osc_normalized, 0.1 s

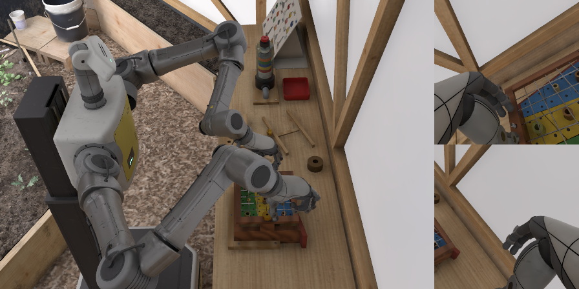R 613 -384 342, 0 0 -100, 94 34 0, 66, tips 12 10 134, 25 92 135, 7 92 135, -11 43 71. L 566 -50 143, 0 0 -100, -99 -17 0, 33, tips 15 -26 134, 26 -75 136, 7 -76 135, -11 -43 71. Base. Camera 517 -1117 1268, -7 73 -69, 100 3 -7

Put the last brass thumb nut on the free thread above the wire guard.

[0.000, 0.000, 0.000, 0.000, 0.000, 0.000, -0.27, 0.000, 0.000, 0.000, 0.000, 0.000, 0.000, 0.000, 0.000, 0.000, 0.000, 0.000, 0.000, 0.004, 0.004, 0.044, 0.000, 0.000, 0.000, 0.36, 0.000, 0.000, 0.000, 0.000, 0.000, 0.000, 0.000, 0.000, 0.000, 0.000, 0.000, 0.000, 0.000, 0.000, 0.000]
